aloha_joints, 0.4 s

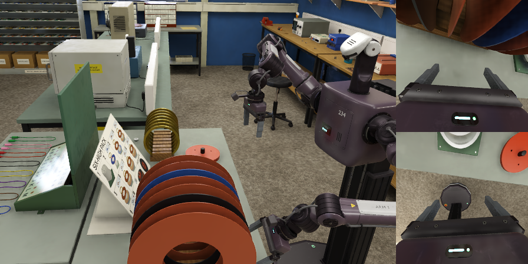R joints -40 146 67 110 -83 41 161, 422 -137 1104, 0 0 -100, 0 -100 0, 110. L joints 44 66 -50 100 -44 -10 101, 600 268 885, 60 -35 -72, -19 -94 29, 110. Torso joints 687. Base. Camera 1022 968 1680, -28 -85 -44, -95 30 2
[0.761, 1.160, -0.876, 1.749, -0.772, -0.181, 1.757, 1.00, -0.690, 2.554, 1.166, 1.926, -1.452, 0.708, 2.802, 1.00, 0.687, 0.000, 0.000, 0.000]

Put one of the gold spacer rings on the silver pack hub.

[0.760, 1.160, -0.876, 1.748, -0.772, -0.181, 1.757, 1.00, -0.671, 2.517, 1.137, 1.918, -1.436, 0.667, 2.736, 1.00, 0.687, 0.000, 0.000, 0.000]
